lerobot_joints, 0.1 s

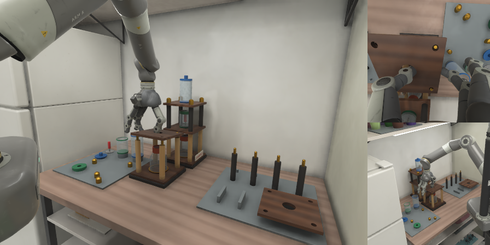R joints -13 43 36 87 -47 69 -80, 550 365 195, 0 -1 -100, -45 89 -1, 55, tips 0 -41 175, 30 95 176, 0 38 177, -30 95 176. Torso joints 801. Base. Camera 187 -419 417, 56 80 -21, 82 -57 2
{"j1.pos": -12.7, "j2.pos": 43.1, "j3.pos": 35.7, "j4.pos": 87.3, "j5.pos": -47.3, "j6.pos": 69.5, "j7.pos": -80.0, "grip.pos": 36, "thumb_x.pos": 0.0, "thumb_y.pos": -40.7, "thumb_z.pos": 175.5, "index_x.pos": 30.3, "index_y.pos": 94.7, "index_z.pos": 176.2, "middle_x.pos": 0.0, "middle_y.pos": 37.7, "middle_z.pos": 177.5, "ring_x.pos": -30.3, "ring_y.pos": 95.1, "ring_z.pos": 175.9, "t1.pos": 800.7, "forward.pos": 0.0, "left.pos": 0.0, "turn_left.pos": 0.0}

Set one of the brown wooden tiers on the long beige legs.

{"j1.pos": -12.8, "j2.pos": 43.5, "j3.pos": 35.5, "j4.pos": 87.5, "j5.pos": -47.4, "j6.pos": 68.8, "j7.pos": -79.5, "grip.pos": 26, "thumb_x.pos": 0.0, "thumb_y.pos": -20.5, "thumb_z.pos": 170.5, "index_x.pos": 30.3, "index_y.pos": 94.5, "index_z.pos": 176.3, "middle_x.pos": 0.0, "middle_y.pos": 7.7, "middle_z.pos": 168.5, "ring_x.pos": -30.3, "ring_y.pos": 94.7, "ring_z.pos": 176.1, "t1.pos": 800.7, "forward.pos": 0.0, "left.pos": 0.0, "turn_left.pos": 0.0}
